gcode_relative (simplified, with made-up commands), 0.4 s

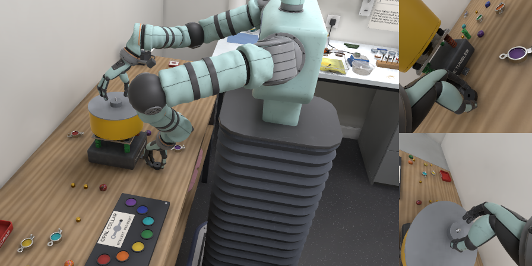R 497 94 232, 0 0 -100, 82 58 0, 50, tips 13 8 105, 18 71 106, 4 71 105. L 348 139 17, -11 4 -99, -94 31 12, 23, tips 13 -21 105, 18 -57 106, 3 -55 105. Base. Camera 99 1081 822, 10 -82 -57, -98 -17 7

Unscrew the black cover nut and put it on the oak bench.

T1 G91 G1 X-0.1 Y0.0 Z-20.9 A0.0 B0.0 C0.0 S49.9
T2 G91 G1 X0.0 Y0.4 Z-0.2 A0.0 B0.0 C0.0 S30.6
T2 M100 (thumb) -0.6 7.7 0.7
T2 M100 (index) 0.4 -7.2 0.6
T2 M100 (middle) -0.1 -5.2 0.2
